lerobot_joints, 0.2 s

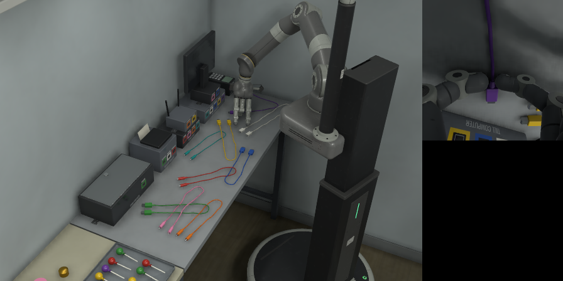R joints 38 72 33 86 -53 40 -142, 637 -108 5, 3 15 -99, -80 60 7, 8, tips 0 -18 157, 30 120 161, 0 14 160, -30 122 160. Torso joints 897. Base. Camera -971 1521 1523, 60 -54 -60, -66 -75 1
{"j1.pos": 38.0, "j2.pos": 72.2, "j3.pos": 32.9, "j4.pos": 86.4, "j5.pos": -52.9, "j6.pos": 40.4, "j7.pos": -142.1, "grip.pos": 5, "thumb_x.pos": 0.0, "thumb_y.pos": -17.6, "thumb_z.pos": 157.5, "index_x.pos": 30.3, "index_y.pos": 119.9, "index_z.pos": 161.2, "middle_x.pos": 0.0, "middle_y.pos": 13.6, "middle_z.pos": 159.8, "ring_x.pos": -30.3, "ring_y.pos": 121.9, "ring_z.pos": 159.5, "t1.pos": 897.4, "forward.pos": 0.0, "left.pos": 0.0, "turn_left.pos": 0.0}

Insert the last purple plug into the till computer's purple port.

{"j1.pos": 38.0, "j2.pos": 72.2, "j3.pos": 32.9, "j4.pos": 86.4, "j5.pos": -52.9, "j6.pos": 40.4, "j7.pos": -142.1, "grip.pos": 0, "thumb_x.pos": 0.0, "thumb_y.pos": -13.7, "thumb_z.pos": 157.5, "index_x.pos": 30.3, "index_y.pos": 125.2, "index_z.pos": 156.1, "middle_x.pos": 0.0, "middle_y.pos": 8.6, "middle_z.pos": 159.8, "ring_x.pos": -30.3, "ring_y.pos": 124.8, "ring_z.pos": 156.5, "t1.pos": 897.4, "forward.pos": 0.0, "left.pos": 0.0, "turn_left.pos": 0.0}
